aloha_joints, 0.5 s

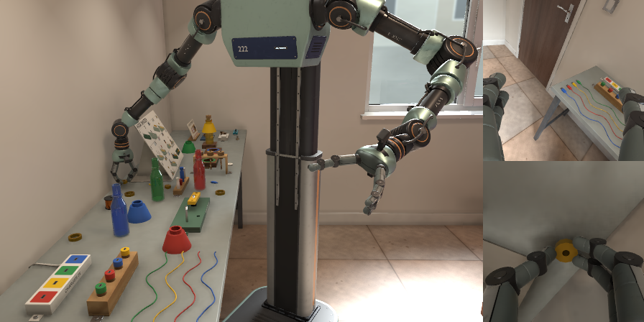R joints -20 50 44 70 -46 -19, 151 -692 30, -4 -8 -100, 91 -42 0, 18, tips 0 -17 145, 12 19 147, -12 18 146. L joints -37 59 105 16 14 142, 468 381 301, 88 -37 -29, -28 -91 32, 126, tips 0 75 145, 12 -74 147, -12 -74 147. Torso joints 917. Base. Camera 1205 618 577, -80 -53 -28, -54 84 -2
[-0.647, 1.034, 1.827, 0.272, 0.246, 2.473, 1.00, 0.000, 0.075, 0.145, 0.012, -0.074, 0.147, -0.012, -0.074, 0.147, -0.346, 0.869, 0.765, 1.216, -0.797, -0.329, 0.14, 0.000, -0.017, 0.145, 0.012, 0.019, 0.147, -0.012, 0.018, 0.146, 0.917, 0.000, 0.000, 0.000]

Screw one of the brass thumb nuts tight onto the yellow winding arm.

[-0.646, 1.033, 1.826, 0.264, 0.245, 2.480, 1.00, 0.000, 0.075, 0.145, 0.012, -0.074, 0.147, -0.012, -0.074, 0.147, -0.810, 1.147, 1.402, 1.040, -0.658, -0.009, 0.02, 0.000, -0.004, 0.141, 0.012, 0.008, 0.143, -0.012, 0.008, 0.143, 0.917, 0.000, 0.000, 0.000]
